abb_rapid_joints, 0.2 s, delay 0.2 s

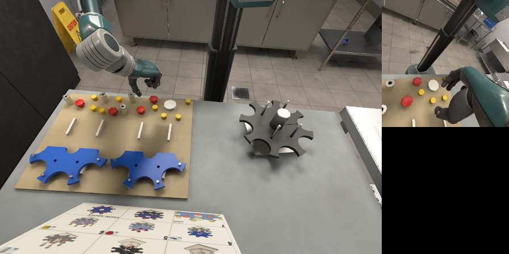R joints 83 88 -99 97 120 -94 -122, 315 -406 172, -3 1 -100, -61 79 2, 44, tips 15 17 125, 23 76 125, 6 76 126, -10 40 66, -22 39 60. Torso joints 824. Base. Camera 808 -357 611, -58 13 -81, 17 98 4
MoveAbsJ [82.6,88.3,-99.0,97.1,120.1,-94.3,-121.7], vmax, fine, tool0;
g_MoveTo 44.0;
Set_thumb [15.1,17.1,124.5];
Set_index [23.5,75.9,125.3];
Set_middle [6.2,76.1,125.5];
Set_ring [-9.8,40.1,66.5];
Set_little [-21.6,38.8,60.0];
Set_torso [824.0];
Set_base [0.0,0.0,0.0];

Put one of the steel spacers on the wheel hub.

MoveAbsJ [74.1,89.7,-103.5,82.4,120.0,-88.4,-141.1], vmax, fine, tool0;
Set_thumb [14.7,17.7,123.8];
Set_index [23.4,76.1,125.3];
Set_middle [6.2,76.5,124.8];
Set_ring [-9.9,40.1,66.6];
Set_little [-21.4,38.8,60.0];
